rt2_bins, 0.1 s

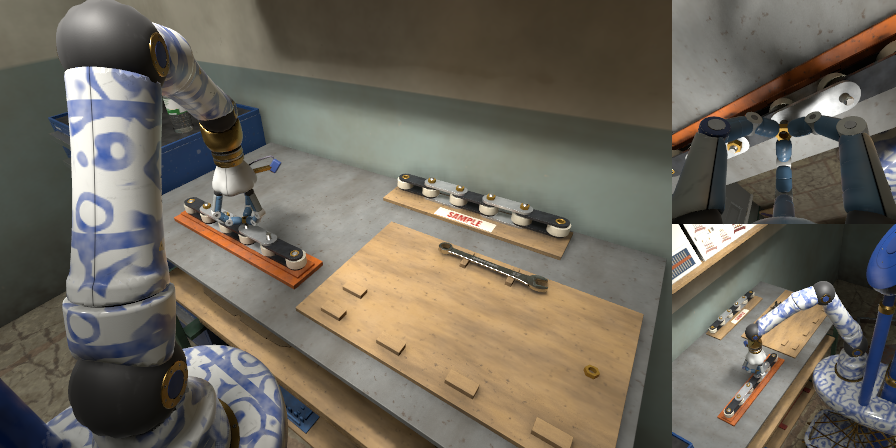R 423 277 70, 1 0 -100, -84 -54 -1, 12, tips 0 -14 131, 13 6 131, -12 7 131. Base. Camera 29 -342 542, 61 54 -58, 63 -78 -7

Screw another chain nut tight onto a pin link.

0 128 128 127 128 128 128 255 128 128 128 128 128 128 128 128 128 128 128 128
